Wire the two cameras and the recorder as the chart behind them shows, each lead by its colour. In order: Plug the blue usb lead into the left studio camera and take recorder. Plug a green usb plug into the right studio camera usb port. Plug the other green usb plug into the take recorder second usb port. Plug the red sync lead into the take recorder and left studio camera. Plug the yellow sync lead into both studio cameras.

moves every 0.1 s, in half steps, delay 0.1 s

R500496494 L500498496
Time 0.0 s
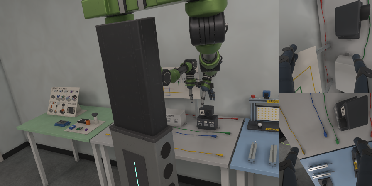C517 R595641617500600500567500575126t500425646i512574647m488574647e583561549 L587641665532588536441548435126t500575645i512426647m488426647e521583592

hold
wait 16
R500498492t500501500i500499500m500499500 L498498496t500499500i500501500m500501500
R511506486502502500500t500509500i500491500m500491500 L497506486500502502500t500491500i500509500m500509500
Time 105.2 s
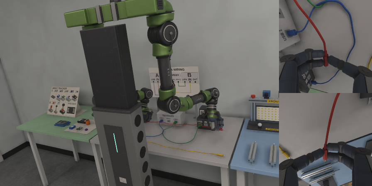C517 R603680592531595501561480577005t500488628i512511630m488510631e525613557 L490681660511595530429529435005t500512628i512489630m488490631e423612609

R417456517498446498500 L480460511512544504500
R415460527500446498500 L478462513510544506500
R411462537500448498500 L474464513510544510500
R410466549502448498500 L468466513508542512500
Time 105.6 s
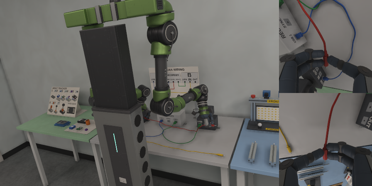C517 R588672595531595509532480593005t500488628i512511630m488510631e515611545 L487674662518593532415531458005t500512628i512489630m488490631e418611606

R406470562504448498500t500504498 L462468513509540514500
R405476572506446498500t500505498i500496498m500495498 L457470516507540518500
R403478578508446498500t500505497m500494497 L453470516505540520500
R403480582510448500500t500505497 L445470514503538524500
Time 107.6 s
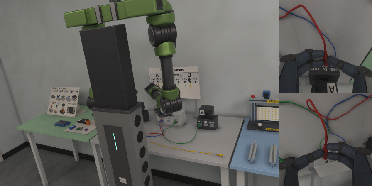C517 R523674647504597524417490555005t500489628i512511631m488510631e528613562 L457678688504599517415495552005t500511628i512489630m488490631e423611600

R501592578498470500500t500505497i500495497m500494497 L520568555502516500500
R507576568500478500500 L520554547
R512560558 L520544541
R516548547502492500500 L519538537500502500500t500496498i500504498m500505497
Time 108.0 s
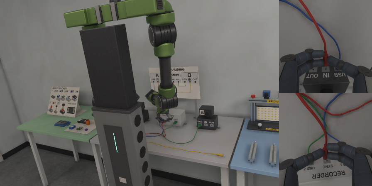C517 R523688659501598521410492542004t500489628i512510630m488510631e526612574 L461690697506598517420495559004t500511628i512490631m488490631e429612607

R520540541 L519532531500502500500t500497499i500503498
R515528527 L515522523
R509514516t500504498i500496498m500495497
Rt500503499i500497499m500496498
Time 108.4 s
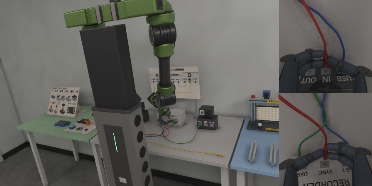C517 R525694665501598522409492540004t500489628i512510630m488510631e525611579 L463694702506599516420495560005t500512628i512489631m488490631e431613612

hold
hold
hold
L500498498
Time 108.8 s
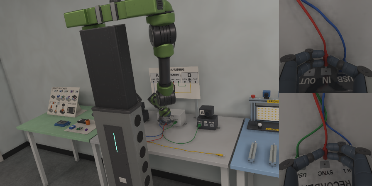C517 R526695666501597522409492540005t500489628i512511631m488510631e525611580 L463695702506598516420495560005t500512628i512489631m488490631e432613613

hold
hold
L500498496
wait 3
R504498504498502500500 L504498504
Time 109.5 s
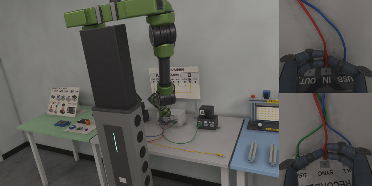C517 R526695666501597522409492540005t500489628i512511631m488510631e525611580 L463695702506598516420495560005t500512628i512489631m488490631e432613612

R508496508 L506496508500500502500
R510496512498504500500 L508496512
R508496512 L508496512
R506498512 L508498512
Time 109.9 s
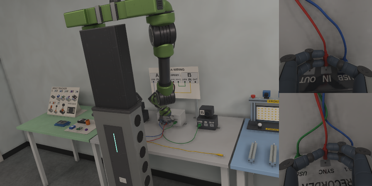C517 R527695667501598521409492541005t500489628i512511631m488510631e525610582 L465695704505599516420494560005t500512628i512489631m488490631e433613614

R506498510 L508498510
R504498506 L506498508
hold
R502498502
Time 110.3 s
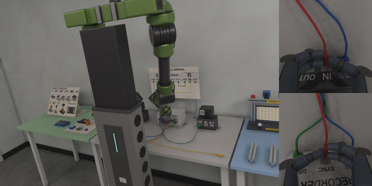C517 R528694669501598521409492542005t500489628i512511631m488510631e525610584 L465695705505599516420494560005t500512628i512489631m488490631e434613616

Lt500495498i500504498
Lt500495497
Rt500505498i500496498m500495497 Lt500494497i500505497m500506497
Rt500508496i500494497m500493496 Lt500492495i500507496m500508495
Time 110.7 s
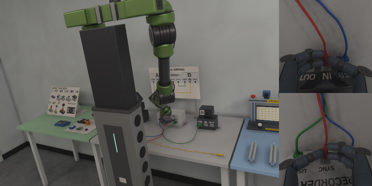C517 R528694669501598521409492542005t500489628i512511631m488510631e525610584 L465695705505599516420494560005t500511628i512489631m488490631e434613616

R504498504t500514490i500488493m500487492 L504498504t500486490i500512493m500513492
R506498508t500520484i500483489m500482488 L506496510t500481485i500517489m500518488
R509496514i500482488m500481487 L509496514
R509496516t500518486 L511494516
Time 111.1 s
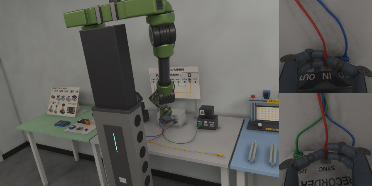C517 R528695669501598521409492542002t500491626i512510631m488511631e525609585 L466695706505599516420494560003t500510626i512490630m488490631e434613617

R511494520 L511494516t500482486
R509496518 L513494518i500517489
R511496522 L515496519
R511500524 L515498521
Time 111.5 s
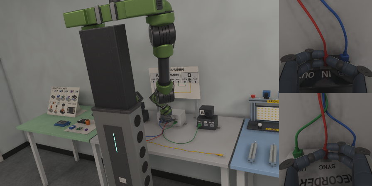C517 R529694670501598520409492542002t500491626i512510631m488511632e525609587 L466695707504599516420494560002t500509626i512490630m488490631e435613618

R511500524 L515498521
hold
R507498516
hold
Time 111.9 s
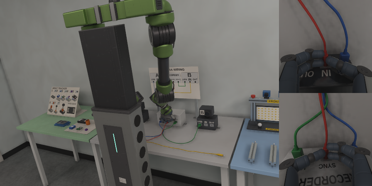C517 R529694671501598521409492542002t500491626i512510631m488511632e525609588 L467695708505599516420494560002t500509626i512490630m488490631e436613619

hold
R504498512 L508496510
R502498506500500500500 L506498506
R500498500 L502498500500500500500
R500500496 L500498496
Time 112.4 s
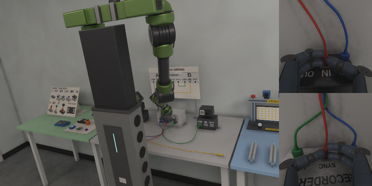C517 R529694671501598521410492542002t500491626i512510631m488511632e525609587 L467695708505599516420494560002t500509626i512490630m488490631e436613619

R500500496 L500498496
L500498496
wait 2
Rt500517487i500483488m500481487 Lt500482487
Rt500511492i500489492m500487491 Lt500488492i500511493m500512492
Rt500498499i500500497m500499496 Lt500501499i500499497m500500496
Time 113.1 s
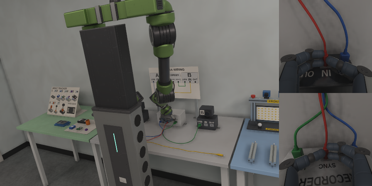C517 R529694671501598521410492542002t500491626i512510631m488511632e525609586 L467695707505599516420494560003t500509626i512490630m488490631e435613618

Rt500489503i500509500m500508499 Lt500510503i500491500m500491499
Rt500487504i500510500m500510499 Lt500512504i500490501m500489500
Rt500488504i500509501m500509501 Lt500512503i500491501
R500498498t500495501i500504500m500504500 Lt500505501i500496500m500496500
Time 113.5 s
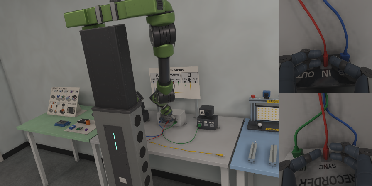C517 R529695671501598521409492542023t500479629i512519631m488519630e525609586 L466695707505599516420494560023t500521629i512481631m488481630e435613618

Rt500499500i500501500m500501500 Lt500501500i500499500m500499500
R498496496t500501500 L500498498t500499500
R496490490 L498494494
R491482484 L494488488
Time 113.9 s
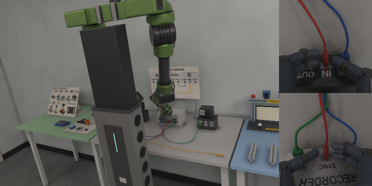C517 R529694671501598521409492542025t500479629i512521631m488520630e525609586 L466695707505599516420494560025t500521629i512480630m488480630e435613618

R489476478 L491482484
R485468473 L489478480
R483456463500502500500 L489474478
R482446453500508500500 L487470474
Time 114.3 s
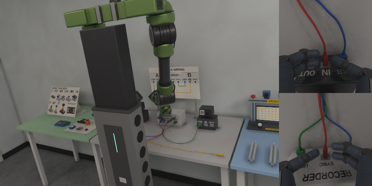C517 R527690667501598521410492542025t500479629i512521631m488520630e525610581 L465692705505599516420494560024t500521629i512480630m488480630e433613614

R490448450500520500500 L483462469500498500500
R504460450498532500500 L476456461500496500500
R518476455498542500500 L468458457500488500500
R529488463498548498500 L462466457502480500500
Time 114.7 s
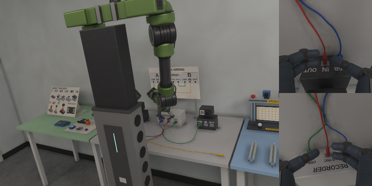C517 R527683660504598520416493554025t500479629i512521631m488520630e526612574 L462686700504599516419494558024t500521629i512480630m488480630e429612608

R533498467498550498500 L456480462502472498500
R535500473498550498500 L455490468502466498500
R535504477500550500500 L455498472502464498500
R537504481502550500500 L457504474500464498500
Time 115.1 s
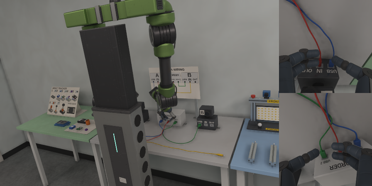C517 R532683655510598517433493574025t500479629i512521631m488520630e527612574 L455683694503598518410495544024t500521629i512480630m488480630e427612603

R537506485506550502500 L457506474500464498500
R540506488508550502500 L457506476502462498500
R542508486510550502500 L457506476502462500500
R545508482510550504500 L457506476502462500500
